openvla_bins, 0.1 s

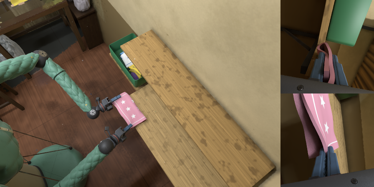R -65 213 1313, 66 -49 57, 20 -62 -76, 3. L -147 27 1423, 83 -50 23, -2 -44 -90, 14. Base. Camera 2079, -2 -43 -90

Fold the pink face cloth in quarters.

128 128 128 128 128 128 12 128 127 128 129 129 128 16 128 128 128
